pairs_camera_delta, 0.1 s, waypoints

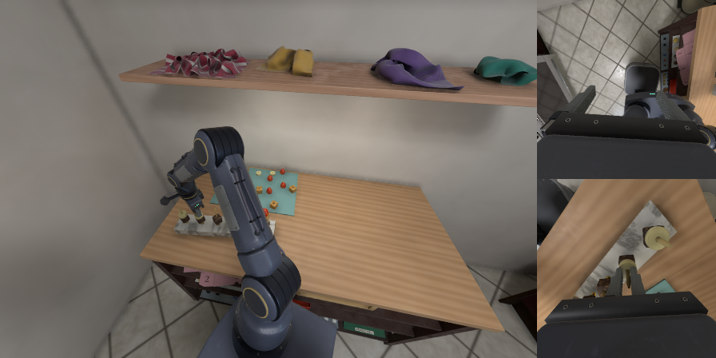R -314 150 797, 0 73 69, -67 -51 54, 13. L -466 301 105, 0 73 69, 44 -62 65, 110. Base. Head -64 43. Camera 1576, 0 -73 -69

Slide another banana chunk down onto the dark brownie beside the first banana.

R: position x=+8 y=-10 z=+1 rotation rx=-0.2 ry=-0.4 rz=+0.4 grip=-1 | L: position x=+0 y=+0 z=+0 | base forward=+0 left=+0 turn_left=+0.0 | head pan=+0.3 tilt=+0.0
